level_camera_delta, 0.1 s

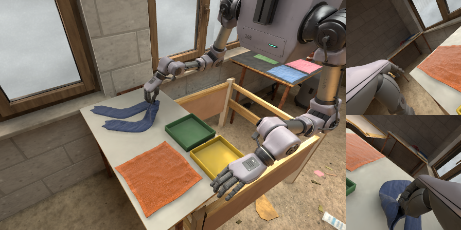R -118 644 924, -4 100 -3, -82 -5 -57, 0, tips 14 51 119, 21 56 125, 5 58 126, -11 50 121, -29 51 109. L 186 599 371, -26 96 -7, 89 26 38, 96, tips 15 12 123, 26 -105 124, 5 -106 125, -16 -106 122, -40 -102 103. Base. Camera 759, 0 63 78, 100 0 0

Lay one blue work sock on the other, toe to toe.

R471496540500496500500t506525484i498478489m500485493r500500500l500501500 L500500500500500500500t500500500i500500500m500500500
